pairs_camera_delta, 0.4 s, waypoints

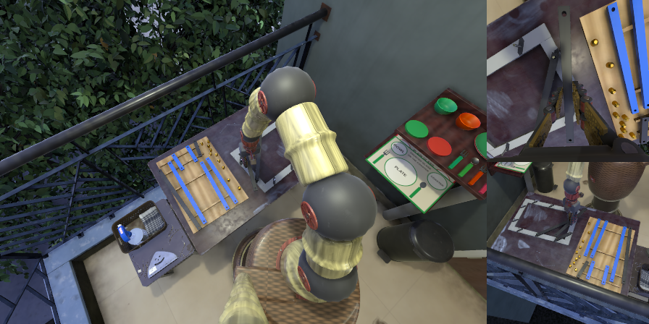R 27 0 1071, -1 43 90, -97 20 -11, 20. Base. Camera 1682, 0 -43 -90

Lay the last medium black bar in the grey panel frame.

position x=+127 y=-68 z=+31 rotation rx=+0.2 ry=+4.1 rz=+8.1 grip=-8 | base forward=+0 left=+0 turn_left=+0.0
